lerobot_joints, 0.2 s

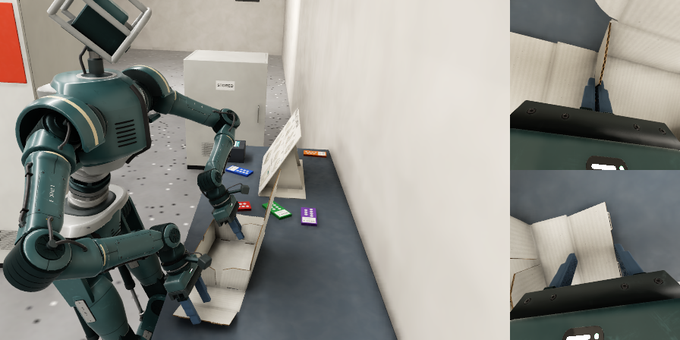R joints 47 60 -89 123 -155 67 -101, 377 -232 33, 42 -2 -91, -2 -100 2, 68. L joints 62 37 -106 116 -157 74 -82, 402 114 33, 49 0 -87, 0 -100 0, 3. Torso joints 445. Base. Camera 627 -982 753, -15 90 -40, 98 18 4
{"right_j1.pos": 47.2, "right_j2.pos": 59.9, "right_j3.pos": -89.4, "right_j4.pos": 123.3, "right_j5.pos": -155.1, "right_j6.pos": 67.0, "right_j7.pos": -100.6, "right_grip.pos": 61, "left_j1.pos": 61.9, "left_j2.pos": 36.6, "left_j3.pos": -106.1, "left_j4.pos": 116.4, "left_j5.pos": -157.2, "left_j6.pos": 74.4, "left_j7.pos": -82.4, "left_grip.pos": 3, "t1.pos": 445.1, "forward.pos": 0.0, "left.pos": 0.0, "turn_left.pos": 0.0}

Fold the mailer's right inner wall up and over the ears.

{"right_j1.pos": 48.9, "right_j2.pos": 59.6, "right_j3.pos": -88.5, "right_j4.pos": 125.7, "right_j5.pos": -152.5, "right_j6.pos": 69.9, "right_j7.pos": -101.4, "right_grip.pos": 47, "left_j1.pos": 61.8, "left_j2.pos": 36.4, "left_j3.pos": -106.0, "left_j4.pos": 116.2, "left_j5.pos": -157.1, "left_j6.pos": 74.0, "left_j7.pos": -82.4, "left_grip.pos": 0, "t1.pos": 444.8, "forward.pos": 0.0, "left.pos": 0.0, "turn_left.pos": 0.0}
